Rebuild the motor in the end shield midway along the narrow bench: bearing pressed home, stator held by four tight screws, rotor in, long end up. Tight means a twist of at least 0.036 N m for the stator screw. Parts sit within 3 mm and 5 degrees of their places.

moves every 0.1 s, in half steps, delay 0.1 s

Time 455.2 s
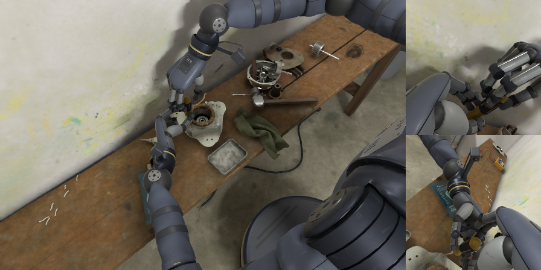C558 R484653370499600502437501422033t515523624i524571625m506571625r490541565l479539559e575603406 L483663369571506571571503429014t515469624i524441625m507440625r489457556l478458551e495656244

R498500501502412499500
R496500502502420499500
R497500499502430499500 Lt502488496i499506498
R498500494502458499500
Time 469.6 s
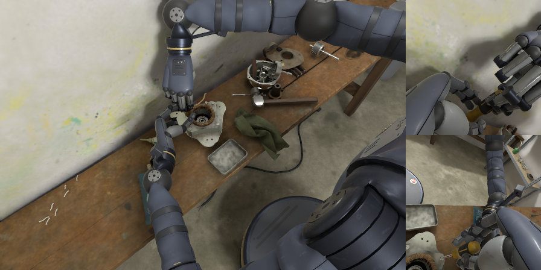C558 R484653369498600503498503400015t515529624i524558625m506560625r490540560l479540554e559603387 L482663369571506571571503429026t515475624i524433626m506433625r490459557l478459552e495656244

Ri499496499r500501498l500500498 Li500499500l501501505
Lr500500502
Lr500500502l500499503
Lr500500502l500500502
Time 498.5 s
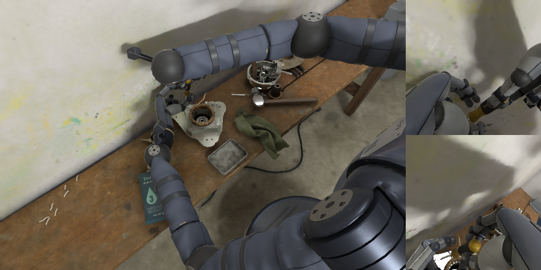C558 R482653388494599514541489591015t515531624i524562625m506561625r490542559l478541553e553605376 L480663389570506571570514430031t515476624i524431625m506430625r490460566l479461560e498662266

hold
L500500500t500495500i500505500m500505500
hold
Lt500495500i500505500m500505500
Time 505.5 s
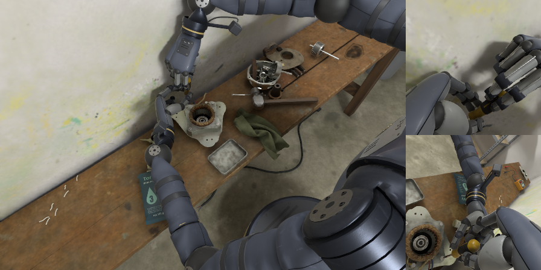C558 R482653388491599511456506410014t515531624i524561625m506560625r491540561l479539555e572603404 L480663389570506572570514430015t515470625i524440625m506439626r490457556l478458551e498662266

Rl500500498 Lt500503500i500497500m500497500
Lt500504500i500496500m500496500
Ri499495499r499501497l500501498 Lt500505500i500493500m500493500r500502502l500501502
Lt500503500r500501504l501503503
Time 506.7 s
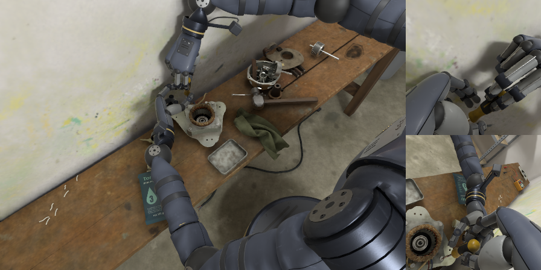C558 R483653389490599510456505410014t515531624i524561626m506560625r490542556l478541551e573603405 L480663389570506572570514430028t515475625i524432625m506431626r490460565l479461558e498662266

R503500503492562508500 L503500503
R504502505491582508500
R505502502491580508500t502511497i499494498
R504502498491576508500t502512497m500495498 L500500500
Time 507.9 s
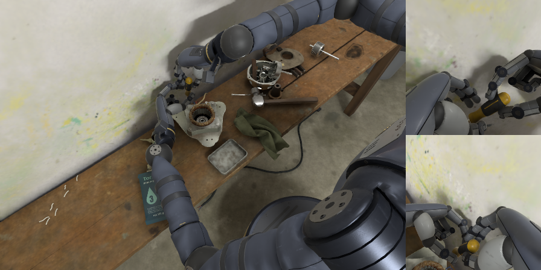C558 R483653388488599509421485559014t515531624i524561625m507560625r490544556l478542551e580608409 L481663389570506572570514430028t515475625i524432625m506431626r490460566l479461559e498662266

R497502497489610509500e422510429
R497502497488610507500e419490422
R497504497488610507500e421470416
R499502498488608507500e428468413
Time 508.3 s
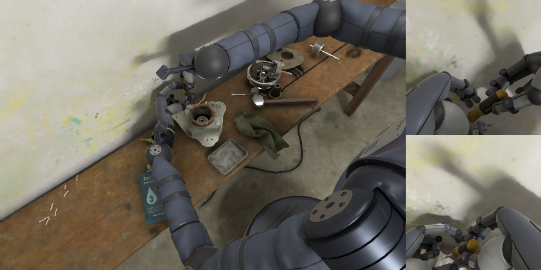C558 R482653388488599509489489599014t515531624i524561625m507560625r490544556l478542551e564607394 L481663389570506572570514430028t515475625i524432625m506431626r490460566l479461559e498662266

R500502500490602507500e435474408
R498502501490594507500e448474409
R501500502493560505500
R504500505496524502500
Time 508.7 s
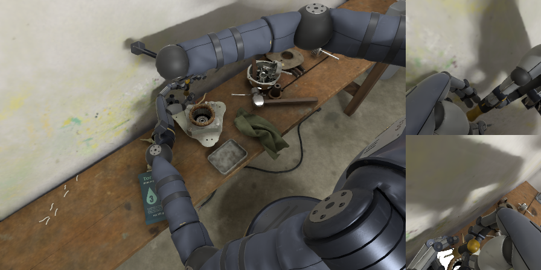C558 R482653388488599510550497587014t515531624i524561625m507560625r490544556l478542551e553602378 L481664389570506572570514430028t515475625i524432625m506431626r490460566l479461559e498662266

hold
hold
hold
hold
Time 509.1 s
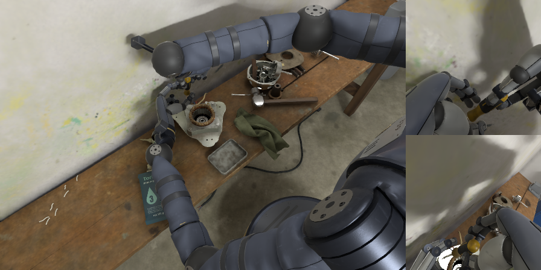C558 R483653389489599510552498586014t515531624i524561625m507560625r490544556l478542551e553602377 L481663389570506572570514430028t515475625i524432625m506431626r490460566l479461559e498662266

Lt500494500i500505500m500506500
R501500502
Lt500494500i500505500m500506500
Lt500494500i500505500m500506500
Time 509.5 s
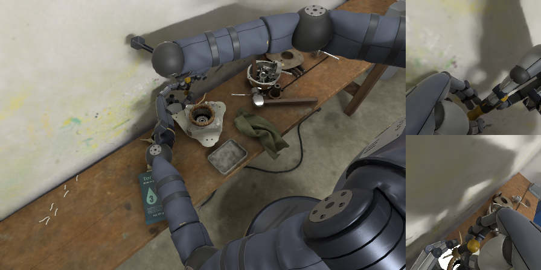C558 R483653389489599510552498586014t515531624i524561625m507560625r490544556l478542551e553602378 L481664389570506572570514430018t515470625i524436625m506437626r490460566l479461559e498662266

Lt500499500i500505500m500506500
Li500505500m500501499
Lt500494498i500502499m500503498
Lt501488497i499502499m500504498r500500498l500500499
Rm499496499 Lt501485496i499504498m500506498r500500497l501500497
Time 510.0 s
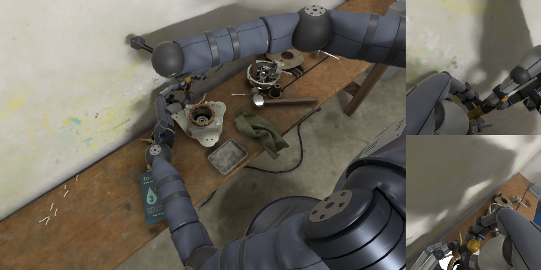C558 R483653389489599509552498586014t515531624i524561625m507560625r490544556l478542551e553602378 L481664389570506572570514430015t515469625i524439626m506439626r490460566l479461559e498662266

Li499505498m500507497
Li499506498r500500497l501499497
Rt501507498i499496499m500498499 Lr500500497l501499498
Rt500501500i500499500m501500500 Ll500500498
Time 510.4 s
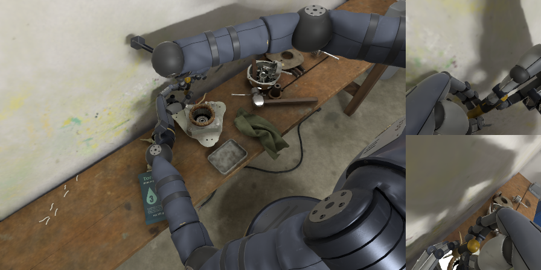C558 R483653389489599510552498586014t515531624i524561625m506560625r490544556l478542551e553602378 L481664389570506572570514430014t515468625i524439625m507439626r490460561l479460555e498662266

Rt500499500i500501500m501502500 Lr500500497l500500498
Rt500497500i500503500m500503500
Rt500497500i500504500m500504500 Lr500499497l500499498
Rt500493500i500508500m500508500r500499502l500499501
Rm500508500r500498504l501498503
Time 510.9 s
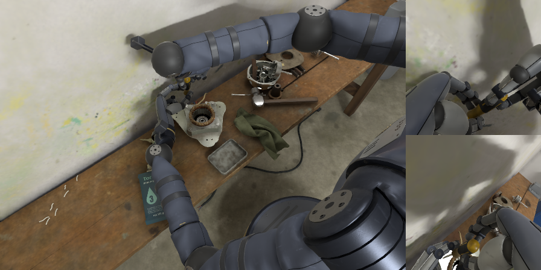C558 R483653389489599509552498586024t515527625i524566625m506565625r490543556l478542551e553602378 L481664389570506572570514430014t515468625i524439625m507439625r491459558l479460552e498662266

Rt500496500r500496505l501498506 Lr499499499l500499499
Rr500498506l500500504
Rr500500504l500499503
Rr500501503l500500502 Lr500499499l500499499
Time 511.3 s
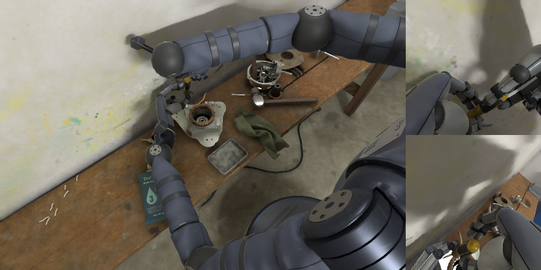C558 R483653389489599510552498586033t515523624i524570625m506571625r490540563l478540556e553602378 L481664389570506572570514430014t515468625i524439625m507439625r490458557l478459552e498662266

Rr500500502
R502498499504482498500r500500502l501500502
R501498497507444495500r500500502e529486557
R501500497509412492500
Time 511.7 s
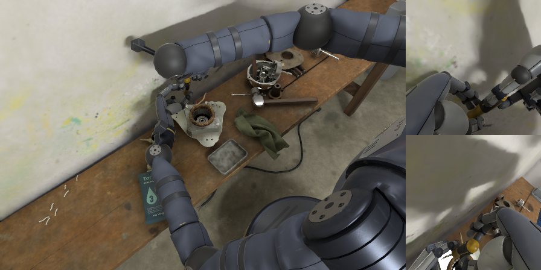C558 R482653388488599510535495594033t515523625i524570625m506571625r490541565l479539559e556601383 L480664389570506572570514430014t515468625i524439625m507439625r490458556l478458551e498662266

R503502497511398489500
R505502496511394489500e565508585
R504500498511394489500e571524580
R504498500511394491500
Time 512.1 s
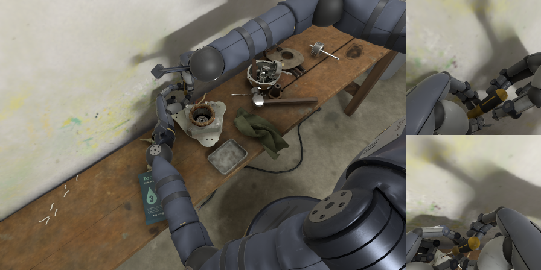C558 R483653388490599510459487590033t515523625i524570625m506571625r490541566l479539559e569602401 L481664389570506572570514430014t515468625i524439625m507439625r490458556l478458551e498662266

R503498503511392491500
R503500503511394491500e567480556
R502500504509400492500
R501498502509406490500
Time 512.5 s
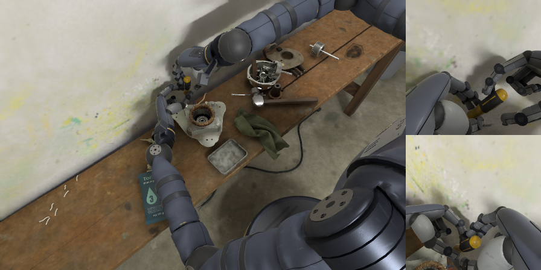C558 R484653388490599510407487534033t515523625i524570625m506571625r490541566l479539559e583598413 L481664389570506572570514430014t515468625i524439625m507439625r490458556l478458551e498662266

R500498504508416492500
R498498505506426493500
R498500505506432493500
R497498503507434495500
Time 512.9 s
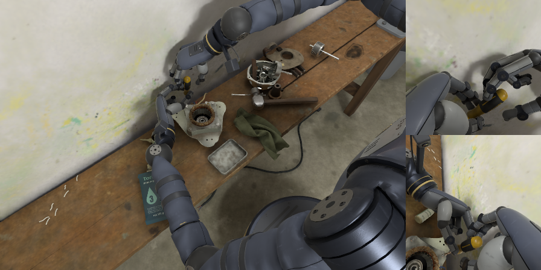C558 R484653389490599511403493477033t515523625i524571625m506571625r490541566l479539559e587596416 L481664389570506572570514430014t515468625i524439625m507439625r490458556l478458551e498662266

R497498503507434495500
R497498503506434493500
R496498502508426492500e467544473
R498500501508416492500
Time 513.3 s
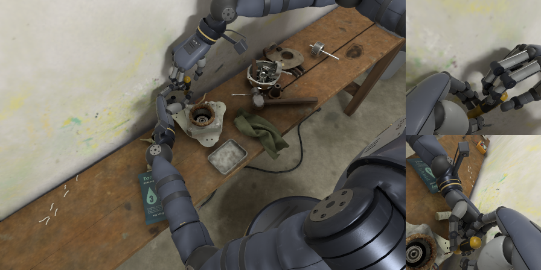C558 R484653390489599510426499433033t515523625i524571625m506571625r490541566l479539559e583602412 L481664389570506572570514430014t515468625i524439625m507439625r490458556l478458551e498662266

R499502498508420492500
R496498495505452496500
R497498493504482498500
hold
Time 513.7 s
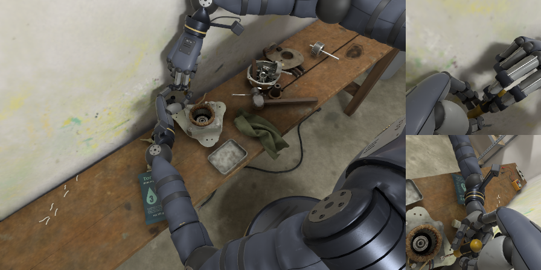C558 R483653389489599509456504410033t515523625i524571625m506571625r490541566l479539559e574604405 L480664389570506572570514430014t515468625i524439625m507439625r490458556l478458551e498662266

R500500500
hold
hold
R498500501t500502500i499499500
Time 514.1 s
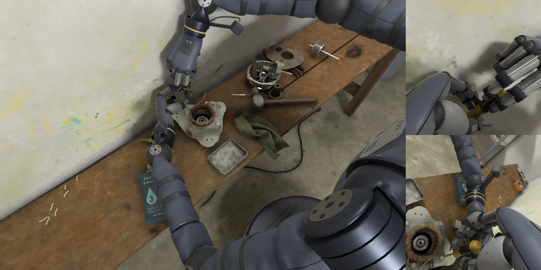C558 R483653389489599510456504410033t515523625i524571625m506571625r490541566l479539559e574604405 L481664389570506572570514430014t515468625i524439625m507439625r490458556l478458551e498662266

R495500504t500506499i499497499m500497499r500500499
Rt500502500i500498500m500497500r500499500
Rt500504500i500498500m500498500
Rt500499500i500500501r500500501
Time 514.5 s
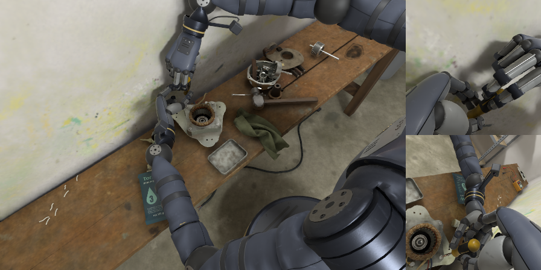C558 R482653389489599510456504410026t515527624i524568625m506568625r490540566l479539559e573604404 L481664389570506572570514430014t515468625i524439625m507439625r490458556l478458551e498662266

hold
Rt500503500i500496500m500496500
Ri500493499
Rt500504500m500495500
Rt500504500i500495500m500495500
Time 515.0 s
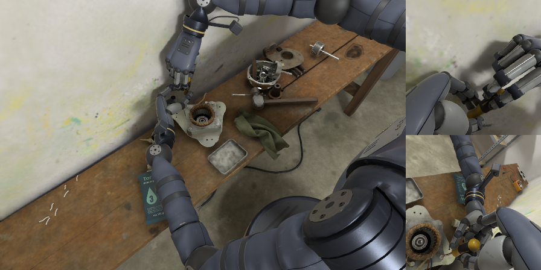C558 R482653389489599510456504410019t515529624i524563625m506564625r490540566l479539559e573604404 L481664389570506572570514430014t515468625i524439625m507439625r490458556l478458551e498662266

Rt500504500i500501500m500495500
Rt500501500i500501500m500495500
Ri500498500m500499500
Rt500505498i500495499m500498498r500500499
Rt500509498i499494499m500497498r500500497l500500497
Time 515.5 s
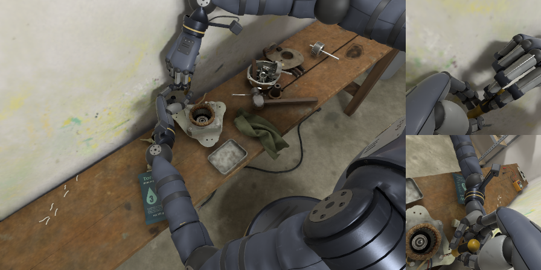C558 R482653389489599510456504410017t515530625i524563626m506561626r490540566l479539559e573604404 L481664389570506572570514430014t515468625i524439625m507439625r490458556l478458551e498662266

hold
Rr500500497
Rr500500497l501501498 Lt502490497i500504499m499505498
Rl501501498 Lt501497499i500501499m500502499
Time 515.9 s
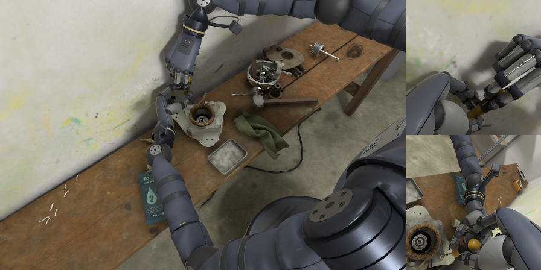C558 R482653389489599510456504410015t515532624i524562626m506561625r490540563l479540556e573604404 L481664389570506572570514430014t515468625i524439625m507439625r490458556l478458551e498662266

Rt501507498r500500497l500501498 Lt500501500i500499500m500499500
Lt500502500i500498500m500498500
Rr500500497l500500498 Lt500503500i500497500m500497500
Lt500504500i500496500m500496500
Lt500506500i500495500m500494500r500500503l501502502
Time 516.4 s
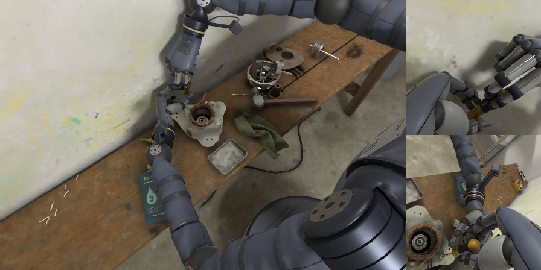C558 R482653389489599510456504410015t515532624i524562626m507561625r491540559l479541553e573604404 L481664389570506572570514430020t516471625i524436625m507436626r490458556l478458551e498662266

Rr499501499l500501499 Lm500496500r500501504l500501503
Lt500502500r500500505l501502506
Lr500500504l500501503
Rr500501499l500500499 Lr500500504l501502503
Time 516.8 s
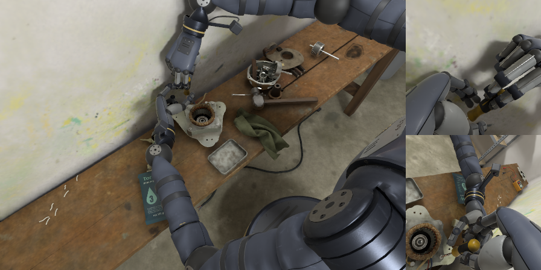C558 R482653389489599510456504410015t515532624i524562626m507561625r490541558l478541552e573604404 L481664389570506572570514430029t515476625i524432625m507431626r490458561l479460555e498662266

Ll500501503
Lr500500502
R503500497 Lr500500502
R505500496498506501500 Lr500501501l500500501
